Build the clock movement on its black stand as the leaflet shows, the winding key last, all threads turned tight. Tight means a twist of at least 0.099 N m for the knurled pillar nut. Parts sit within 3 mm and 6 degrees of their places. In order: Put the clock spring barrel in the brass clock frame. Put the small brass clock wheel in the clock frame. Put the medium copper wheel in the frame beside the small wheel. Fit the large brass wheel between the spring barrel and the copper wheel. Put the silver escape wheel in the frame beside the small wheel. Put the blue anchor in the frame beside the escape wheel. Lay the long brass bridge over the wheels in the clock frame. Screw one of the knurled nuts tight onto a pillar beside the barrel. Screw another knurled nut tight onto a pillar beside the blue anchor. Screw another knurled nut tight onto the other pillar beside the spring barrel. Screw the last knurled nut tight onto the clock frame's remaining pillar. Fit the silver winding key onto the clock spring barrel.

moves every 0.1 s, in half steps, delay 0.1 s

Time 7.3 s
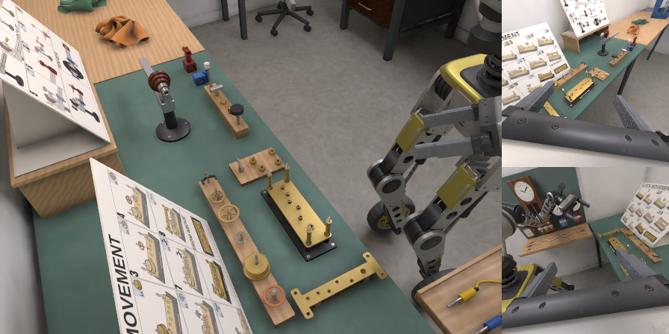C547 R532598457530535411406499467110e557623544 L561611364414543528543528586110e668626342

hold
R500494500 L500494500
R500480500e500482500 L500480500e498482499
R500464500e500464500 L500464500e500464500
R500456500e500456500 L500456500e500456500
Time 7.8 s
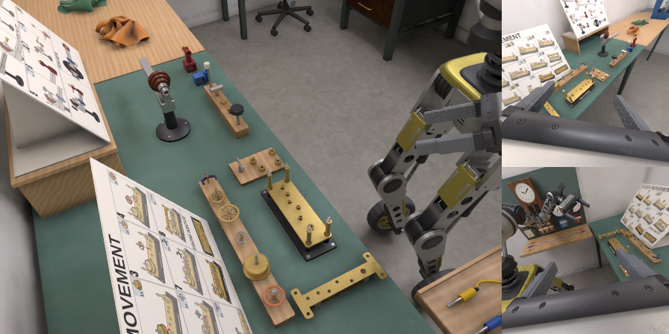C547 R532593457530535411406499467110e557619544 L561606364414543528542528586110e668622341

R500462500e502460501 L500460500e502458501
R500472500e503468502 L500472500e502468504
R500486500 L500488500e502484504
hold
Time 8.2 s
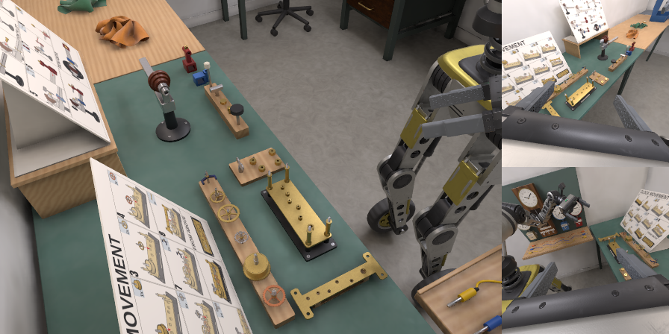C547 R532587457530535411406499467110e557612544 L561600364414543528543528586110e668616342

hold
hold
hold
B500500495
B500500482
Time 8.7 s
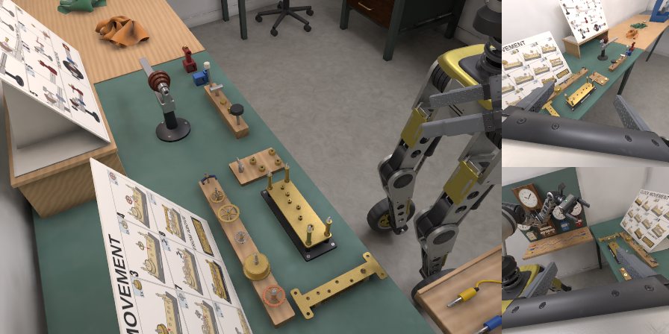C547 R532587457530535411406499467110e557612544 L561600364414543528543528586110e668616342

L499500502 B500500465
B500500450
R500500504 B500500441
L499498502 B500500440
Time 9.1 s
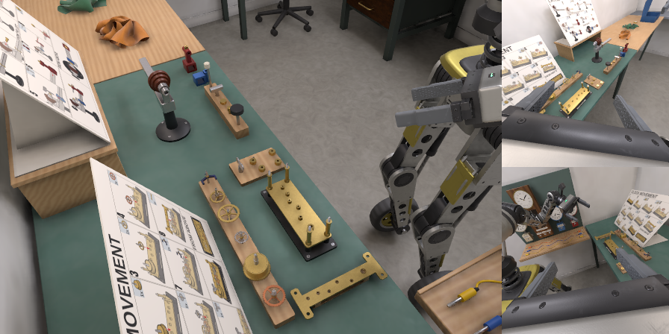C547 R532587470520535408402499479110e570612555 L550600374418543538552528580110e652616339

B500500446
L500500500 B500500458
B500500476
R499500496 B504500494
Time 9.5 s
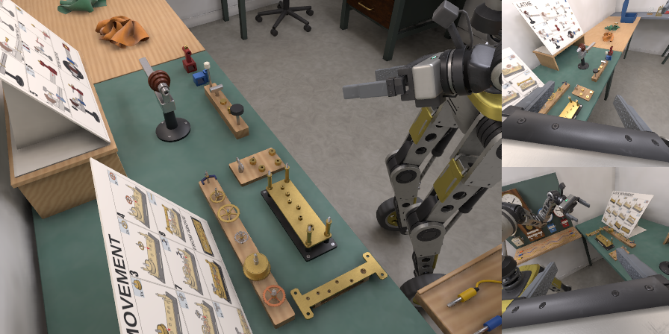C547 R536587486506535406400499493110e584612563 L539600388425543550564528572110e636615338

L501500496 B515500505
B530500510
B540500512
B540501512
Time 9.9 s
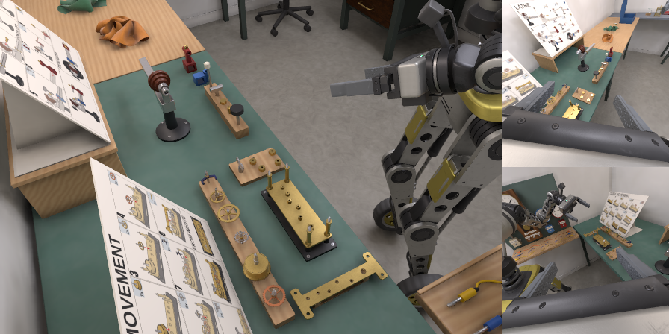C547 R527587484507535407400499492110e570612562 L532600386424543549563528573110e628616338

B529501508
hold
hold
hold
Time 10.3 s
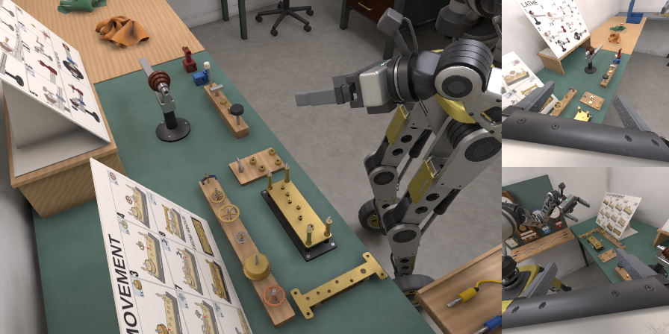C547 R515587481509535407401499490110e561612560 L522600384423543547561528574110e622616337

hold
hold
hold
L502500501
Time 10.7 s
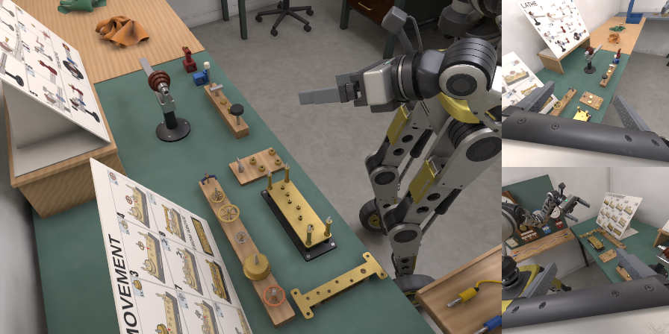C547 R516587481509535407401499490110e561612560 L523600384423543547561528574110e623616337

hold
hold
hold
E503501
E521508
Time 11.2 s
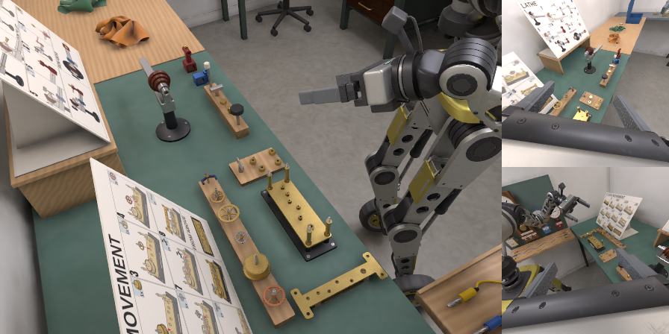C547 R516587481509535407401499490110e561612560 L523600384423543547561528574110e623616338

E550519
E579530
E594535
E587532
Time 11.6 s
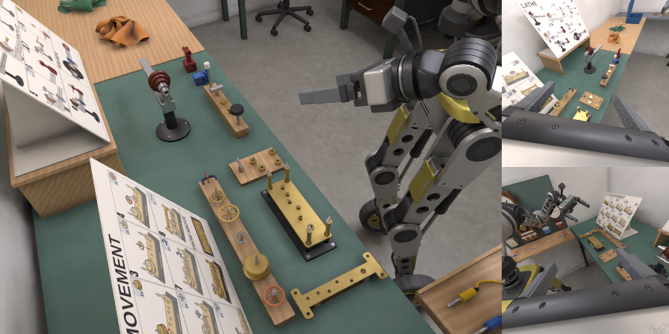C547 R516587481509535407401499490110e561612560 L523600384423543547561528574110e623616338

E561522
hold
hold
hold
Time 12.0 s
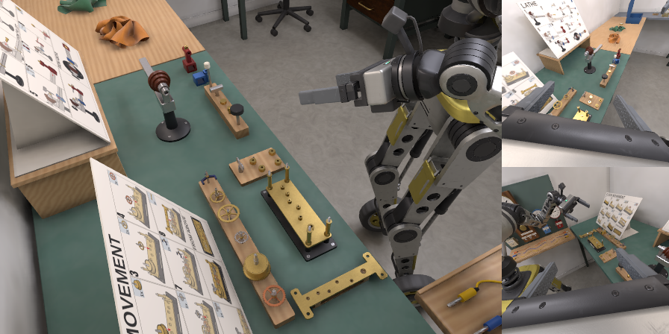C547 R516587481509535407401499490110e561612560 L523600384423543547561528574110e623616338

hold
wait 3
L499502499
L496504499503498497500
L489510497506496491500e486502497
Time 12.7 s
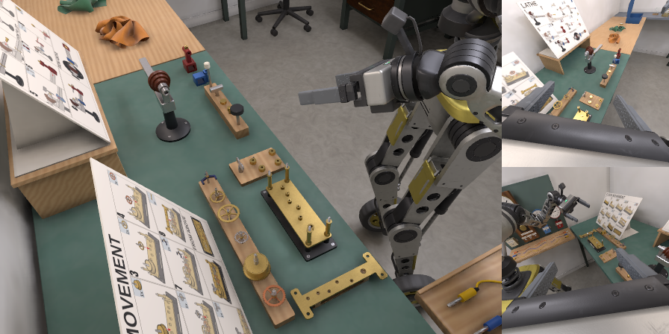C547 R516587481509535407401499490110e561612560 L523600384423543547561528574110e623616338

L482516496508494486500e475504498
L476522493510490481500e470502496
L472530492511488477500e466500495
L466534489512486473500e459498493
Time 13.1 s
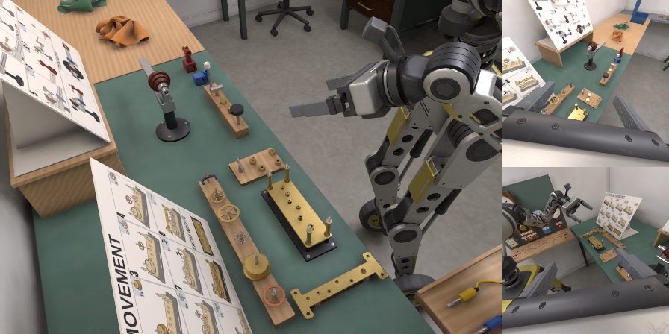C547 R516587481509535407401499490110e561612560 L519604383426549546559516579110e618616337

L463540486512482470500e455496495
L462544482509478467500e453492494
L463546478508474466500e450488494
L463546472507470465500e450482494
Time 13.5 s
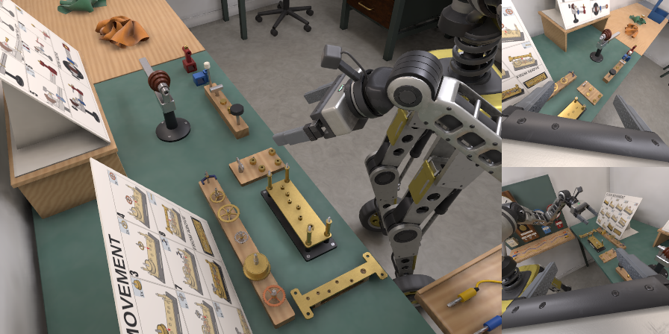C547 R516587481509535407401499490110e561612560 L511613380433562541549496587110e608615336

L464548465504466465500e450478494
L468546458500462466500e453474494
L474542449495458468500e459472493
L478536442493456470500e462468493
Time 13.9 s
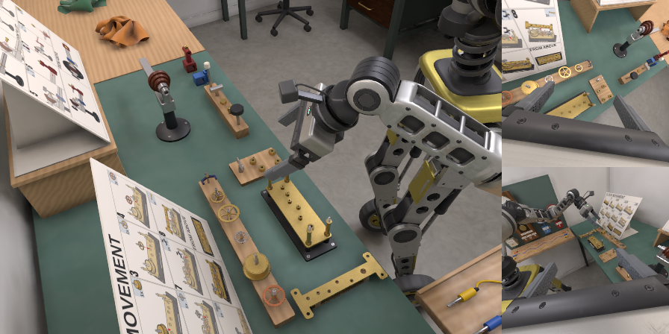C547 R516587481509535407400499490110e561612560 L503624372443578525521484597110e598611334

L484530437493456473500e467468493
L488524435491456477500e472470495
L492518434490456482500e477470495
L496512438489460486500e483472495
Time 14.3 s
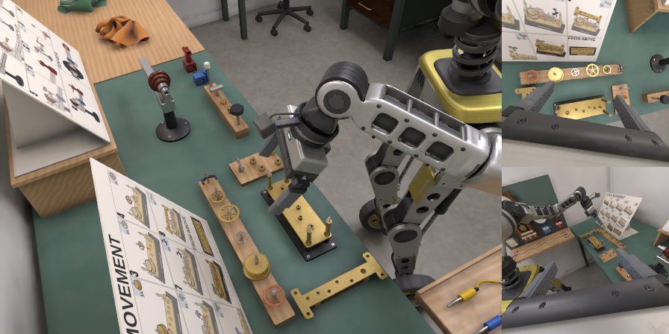C547 R516587481509535407401499490110e561612560 L500630358454589502485490598110e590604333

L499506443490466490500e487478496
L502502452491472492500e491482497
L502502463494478494500e493486499
L503502477496486496500e496492499
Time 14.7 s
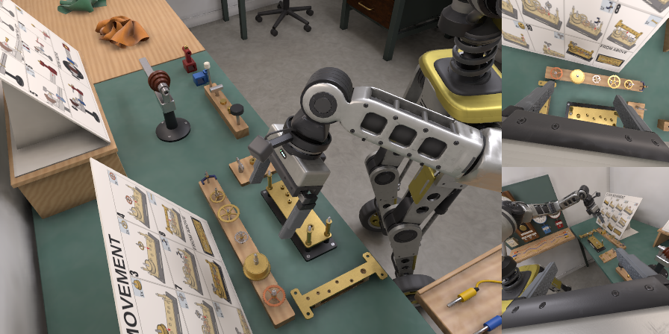C547 R516587481509535407401499490110e561612560 L500631346463592486461498592110e587599332

L501500490
L500498497499498501500
hold
hold
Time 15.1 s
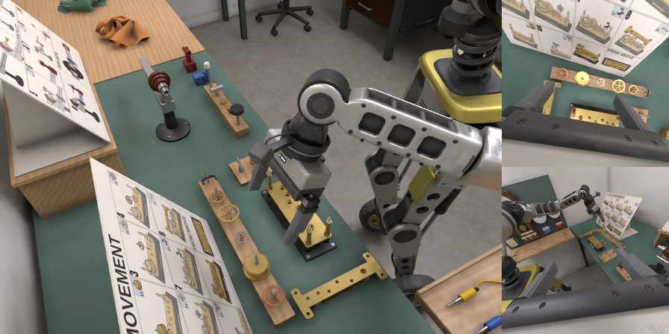C547 R516587481509535407401499490110e561612560 L500631344464592483456500590110e587597332

hold
L494514497500500500460
L489530494500500500460
L483546492500502500460
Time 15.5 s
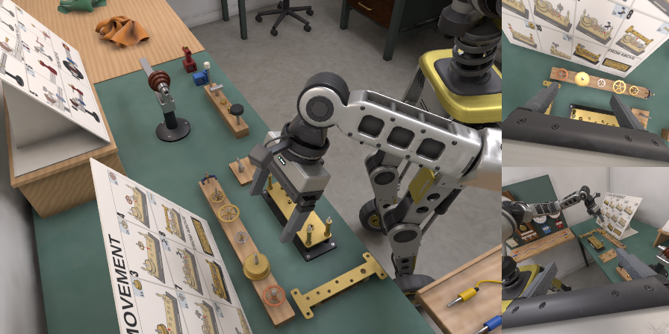C547 R516587481509535407401499490110e561612560 L499634343464592483456500590069e586599332

L480550492500502500460
L484542493500500500460
L489530494500500500478
L494516497
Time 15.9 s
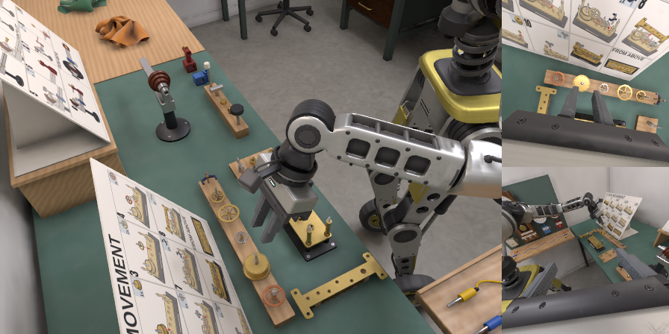C547 R516587481509535407401499490110e561612560 L495644342464592483457500590012e585602334

hold
L500500500
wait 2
L497518494
L494536489
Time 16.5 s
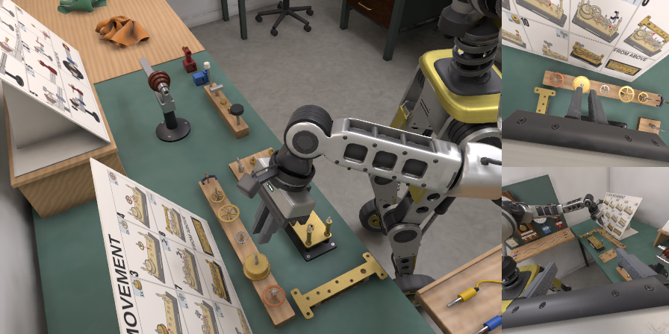C547 R516587481509535407401499490110e561612560 L495644341464592483457500590012e585603334

L491546489
L490542490
L490534493
L493526496
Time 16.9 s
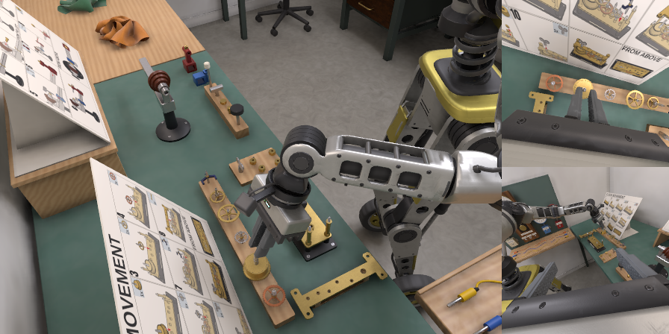C547 R516587481509535407401499490110e561612560 L493654339464592483457500590012e584606336

L497514497
L499504499
hold
hold
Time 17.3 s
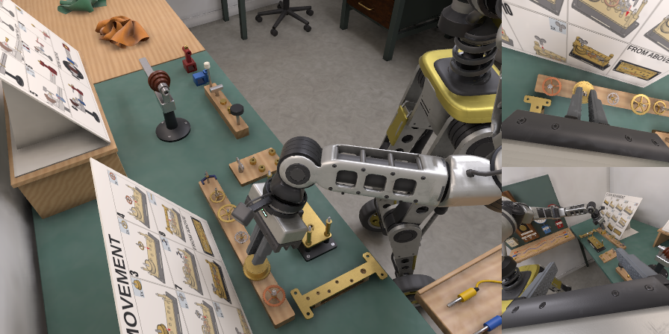C547 R516587481509535407401499490110e561612560 L492656339464592483457500590012e583607336

L500500500500500500487
hold
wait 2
L500498500
L500484500
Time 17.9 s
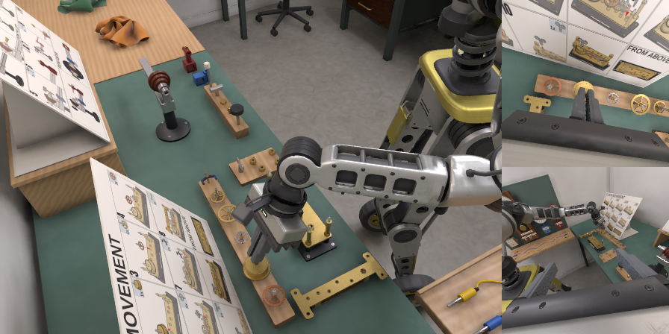C547 R516587481509535407401499490110e561612560 L492656339464592483457500590004e583607336

L500466500
L500444500
L503426503
L516416513
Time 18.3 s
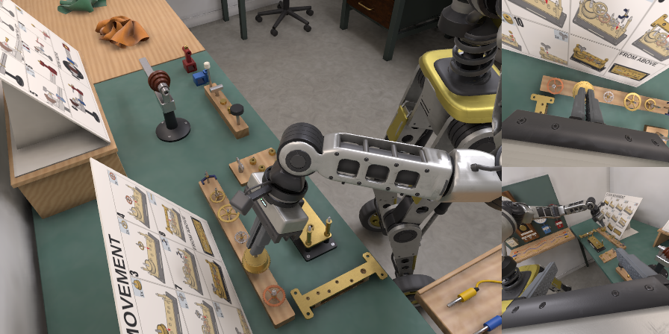C547 R516587481509535407401499490110e561612560 L492648339464592483457500590004e583604336

L536418526
L561448543
L579482557
L587498563
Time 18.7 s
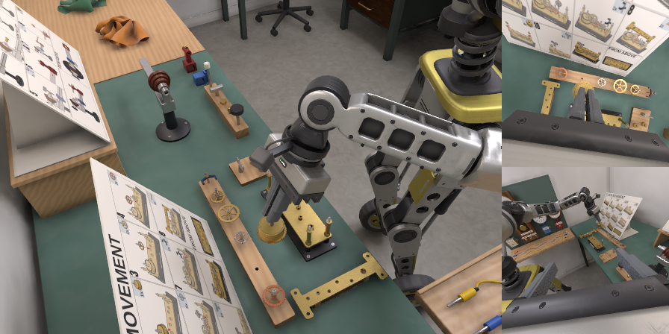C547 R516587481509535407401499490110e561612560 L504634347463591483457500590004e590596330

L584504560
L563524547
L539542529
L519546512
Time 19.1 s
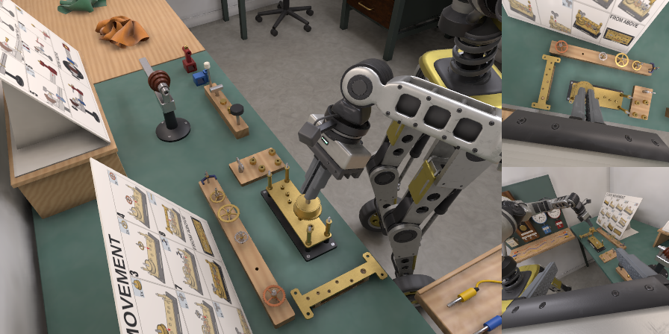C547 R517587481509535407401499490110e561612560 L517637357464592483457500590004e598591328

L506536503
L500520500
L500506500
hold
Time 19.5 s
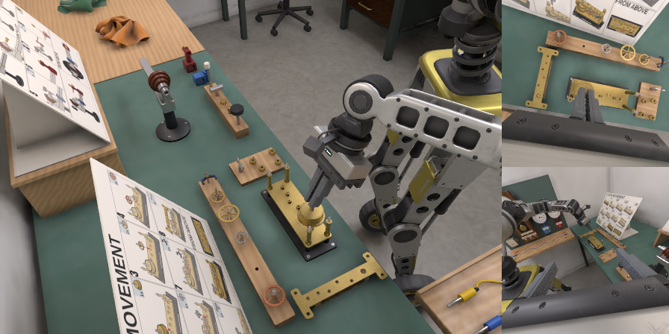C547 R516587481509535407401499490110e561612560 L519643358464592483457500590004e599592328

hold
hold
L500510500
L500522500
L500526500
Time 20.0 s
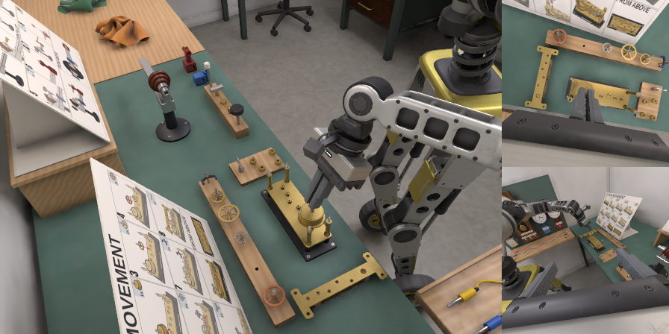C547 R516587481509535407401499490110e561612560 L519646358464592483457500590004e599592328

L500524500
L500520500
L500514500
L500510500
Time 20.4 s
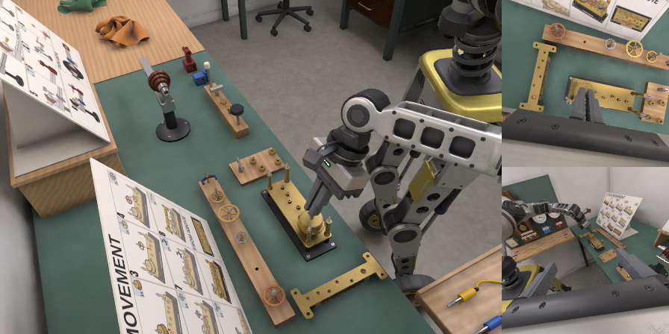C547 R516587481509535407401499490110e561612560 L519650358464592483457500590004e599594328

L500510500
hold
hold
hold
L500502500500500500510
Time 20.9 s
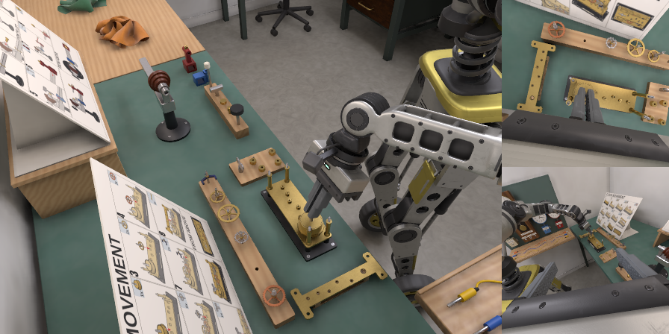C547 R516587481509535407401499490110e561612560 L519651358464592483457500590004e599594328

L500502500500500500507
hold
hold
L500492500
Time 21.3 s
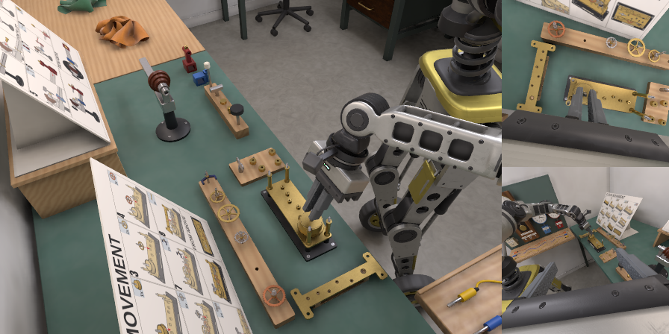C547 R516587481509535407401499490110e561612560 L519652358464592483457500590011e599594328

L500478500
L492470506
L473470516500504500500
L449480529500510500500
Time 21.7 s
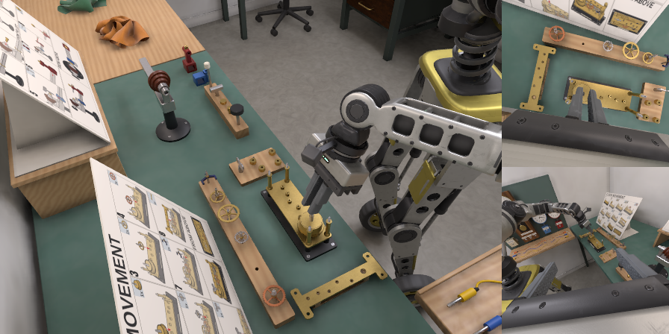C547 R517587481509535407401499490110e561612560 L516646359463592483458500591011e597596329

L426492542500514500500
L412500551500514500500
L407500552500516500500
L409500554499516501500
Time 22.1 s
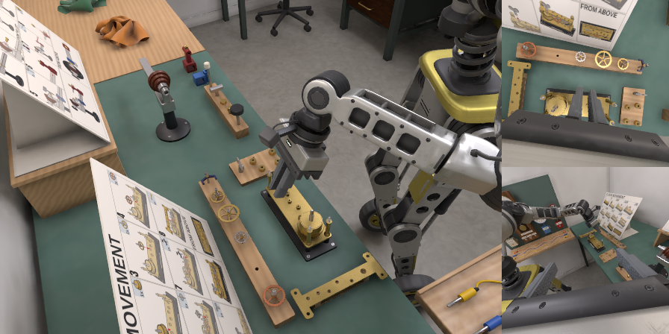C547 R516587481509535407401499490110e561612560 L498645369462592488468500595011e580608339

L410500552499516501500
L414506548500516500500
L426514542501514501500
L449522529500508503500
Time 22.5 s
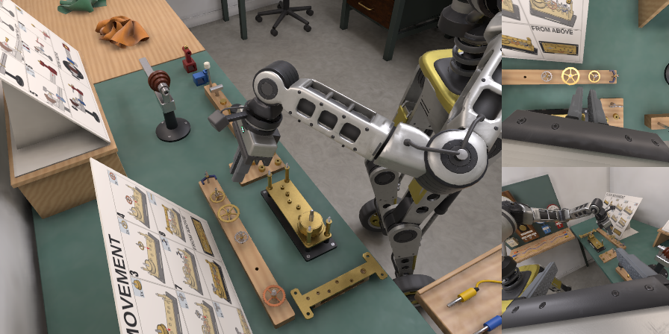C547 R516587481509535407401499490110e561612560 L480647380461592492480500598011e564611351

L476528513
L493526502
hold
hold
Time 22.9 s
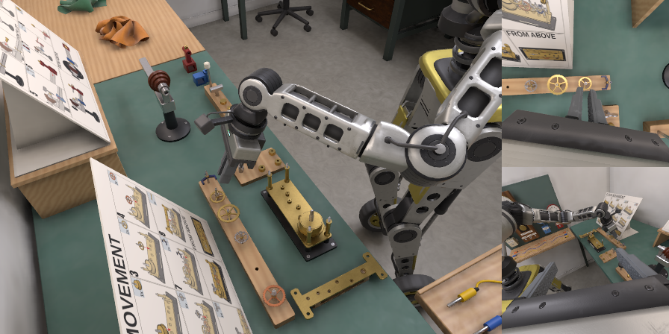C547 R516587481509535407401499490110e561612560 L477651382460591492481500598011e562613354

hold
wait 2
L494516500
L487532499
L484538499
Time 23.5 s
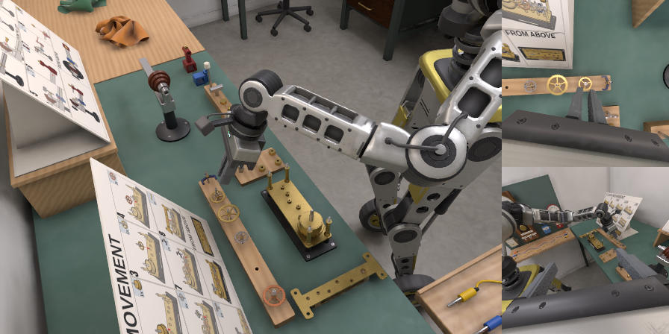C547 R516587481509535407401499490110e561612560 L476652382460591492481500598011e562613354

L486534497
L489528497
L490522499
L493512499
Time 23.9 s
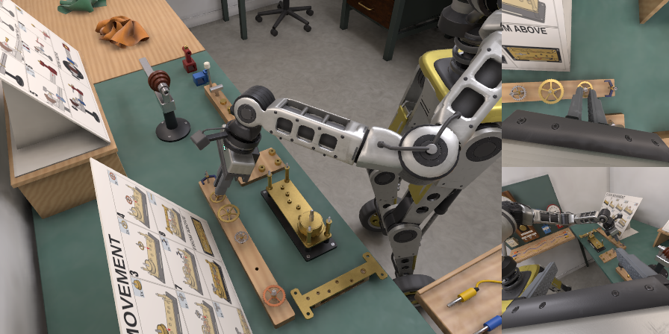C547 R516587481509535407401499490110e561612560 L473660381460591492481500598011e561615357

L499504499
L500500500
hold
L500500500500500500489
hold
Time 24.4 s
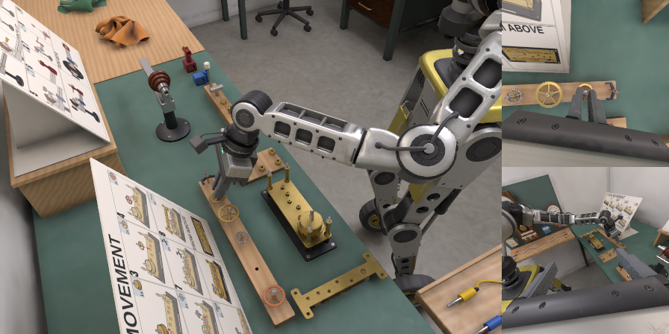C547 R516587481509535407401499490110e561612560 L472661381460591492481500598011e561615357

hold
hold
L500498500
L500486500
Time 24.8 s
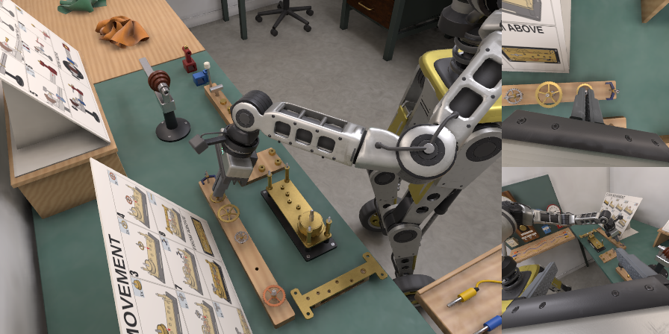C547 R516587481509535407401499490110e561612560 L472661381460591492481500598004e561615357

L500468500
L500444500
L503426500
L520418494
